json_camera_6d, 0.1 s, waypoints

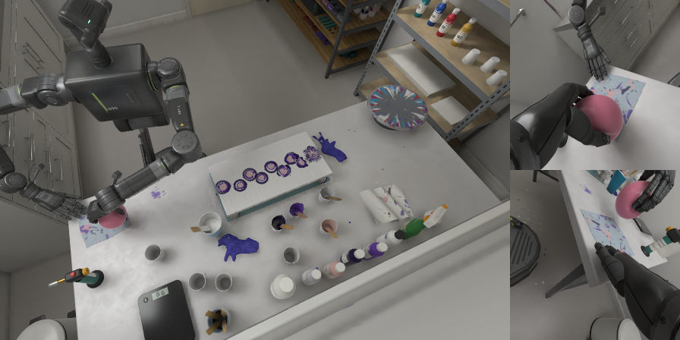R -851 163 1170, 3 49 87, 94 28 -19, 29, tips 56 104 74, 26 143 97, 5 153 102, -17 145 98, -40 123 85. L -582 172 1025, 0 47 88, 100 1 -1, 75, tips 15 0 125, 21 -90 125, 4 -91 125, -13 -87 122, -28 -86 109. Base. Camera 1097, 0 -46 -89
{"right": {"position": [-0.851, 0.163, 1.170], "rotation": [0.334, -0.828, 0.449, 0.942, 0.276, -0.191], "gripper": 0.029, "thumb": [0.056, 0.104, 0.074], "index": [0.026, 0.143, 0.097], "middle": [0.005, 0.153, 0.102], "ring": [-0.017, 0.145, 0.098], "little": [-0.040, 0.123, 0.085]}, "left": {"position": [-0.582, 0.172, 1.025], "rotation": [0.011, -0.883, 0.468, 1.000, 0.010, -0.006], "gripper": 0.075, "thumb": [0.015, 0.000, 0.125], "index": [0.021, -0.090, 0.125], "middle": [0.004, -0.091, 0.125], "ring": [-0.013, -0.087, 0.122], "little": [-0.028, -0.086, 0.109]}, "base": [0.000, 0.000, 0.000]}

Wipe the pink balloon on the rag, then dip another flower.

{"right": {"position": [-0.854, 0.162, 1.175], "rotation": [0.334, -0.831, 0.445, 0.942, 0.296, -0.156], "gripper": 0.014, "thumb": [0.056, 0.104, 0.074], "index": [0.026, 0.143, 0.097], "middle": [0.003, 0.140, 0.114], "ring": [-0.017, 0.145, 0.098], "little": [-0.040, 0.123, 0.085]}, "left": {"position": [-0.555, 0.149, 0.994], "rotation": [-0.075, -0.882, 0.466, 0.997, -0.066, 0.034], "gripper": 0.060, "thumb": [0.015, -0.006, 0.126], "index": [0.021, -0.086, 0.126], "middle": [0.004, -0.090, 0.125], "ring": [-0.013, -0.085, 0.122], "little": [-0.028, -0.086, 0.109]}, "base": [0.000, -0.001, 0.000]}
